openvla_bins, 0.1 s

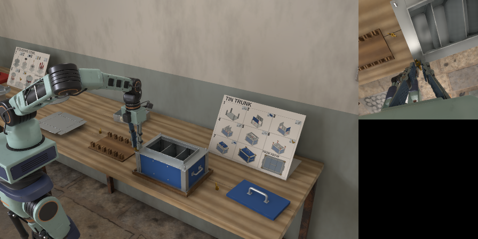R -190 108 1586, 3 89 46, 76 27 -58, 20. Base. Camera 972, -3 -89 -45

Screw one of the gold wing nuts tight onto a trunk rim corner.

128 128 128 128 128 128 0 128 128 128
